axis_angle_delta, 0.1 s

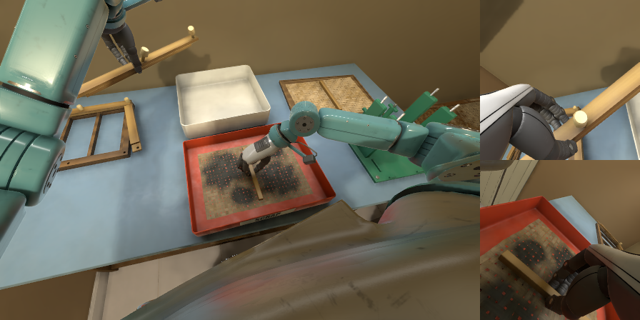R 369 -184 23, 4 6 -100, 25 97 7, 9, tips 15 34 124, 24 57 126, 7 58 125. L 647 20 269, 8 -3 -100, -90 -42 -6, 24, tips 16 -27 124, 25 -66 125, 7 -66 125. Base. Head -26 57. Camera 137 -30 513, 49 -23 -84, -44 -90 0

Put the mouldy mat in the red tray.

right position: 0.0 0.0 0.0; rotation: -0.90 0.32 0.30 0.1; gripper: 0.0; thumb: 0.2 1.0 -0.3; index: -0.1 -0.6 -0.2; middle: -0.1 -0.3 -0.1
left position: 0.0 0.0 0.0; rotation: -0.02 -0.01 -1.00 1.2; gripper: 0.9; thumb: 0.2 -1.8 -0.5; index: -0.2 0.9 -0.3; middle: -0.1 0.8 -0.3
base: 0.0 0.0 0.0
